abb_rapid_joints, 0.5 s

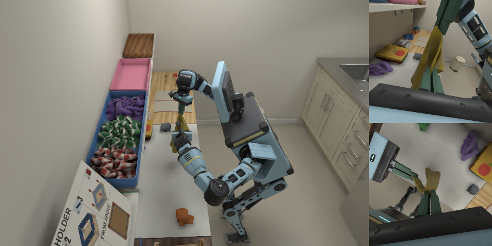R joints 151 19 -71 86 113 -109 32, 463 -53 401, 11 13 -99, 70 -71 -1, 4. L joints 134 48 -83 113 137 -40 -37, 463 20 323, 0 -93 -37, -100 0 1, 3. Torso joints 314. Base. Camera 518 1239 1348, -5 -78 -62, -100 5 2
T_ROB_R: MoveAbsJ [151.5,19.0,-70.7,85.5,112.8,-109.3,31.6], vmax, fine, tool0;
T_ROB_R: g_MoveTo 4.4;
T_ROB_L: MoveAbsJ [134.0,47.8,-83.0,113.2,137.4,-39.8,-36.6], vmax, fine, tool0;
T_ROB_L: g_MoveTo 2.9;
Set_torso [313.9];
Set_base [0.0,0.0,0.0];

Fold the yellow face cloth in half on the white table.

T_ROB_R: MoveAbsJ [147.2,22.1,-68.0,87.9,114.3,-105.0,25.7], vmax, fine, tool0;
T_ROB_R: g_MoveTo 5.5;
T_ROB_L: MoveAbsJ [139.1,46.8,-83.3,110.0,137.4,-47.1,-32.4], vmax, fine, tool0;
T_ROB_L: g_MoveTo 4.4;
Set_torso [317.5];
Set_base [-0.1,0.1,0.0];
